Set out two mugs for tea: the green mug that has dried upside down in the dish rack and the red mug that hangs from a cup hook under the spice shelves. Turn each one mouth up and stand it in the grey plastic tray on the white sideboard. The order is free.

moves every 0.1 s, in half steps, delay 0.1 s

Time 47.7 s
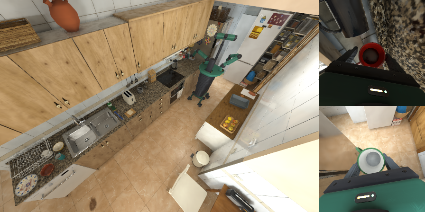C553 R934870882535584541577499436072e909778783 L676894998416536540500574433098e738812918

hold
L501496496
L501494496500502500460
L499496497500502500460
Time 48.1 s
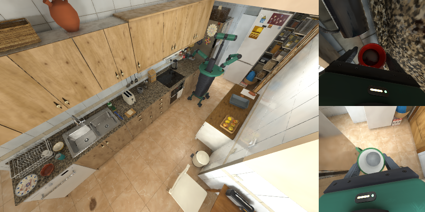C553 R934870882535584541577499436072e909778783 L674895999416536540500574433097e738813918

L499496497502500501460
L499496496502500501460
L501496496501500498490
L501496496501500498490
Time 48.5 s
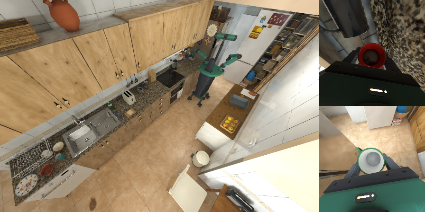C553 R934870882535584541577499436072e909778783 L674895999416536541499574433079e738813918

L499496497500500500490
hold
hold
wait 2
L501490496
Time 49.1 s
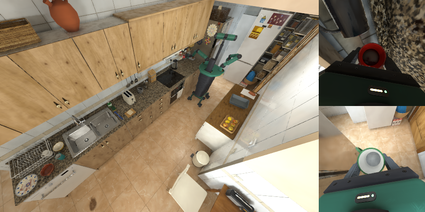C553 R934870882535584541577499436072e909778783 L674895999416536541499574433079e738813918

L501484496
L499480497
L499480497500498500500
L501484498496498501500
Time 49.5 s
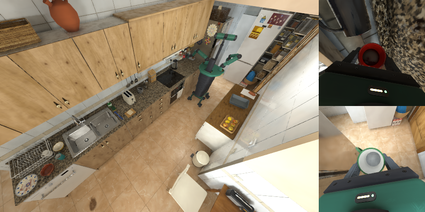C553 R934870882536584541577499436072e909778783 L674893999416537541500574433079e738811917

L503490503491500501500
L502494505489502502500
L502496505489502502500
L501496504489500501500
